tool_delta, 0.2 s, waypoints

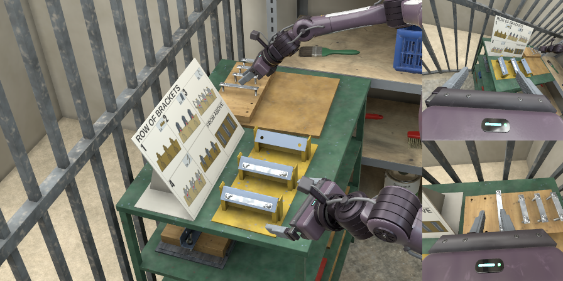R 13 1115 1725, -66 71 25, 35 -1 94, 34. L 79 898 894, -54 51 67, 62 -30 72, 110. Base. Camera 1238, -6 62 78, 100 9 0

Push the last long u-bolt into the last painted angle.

R503521510501499500500 L500500500500500500500 B500500500
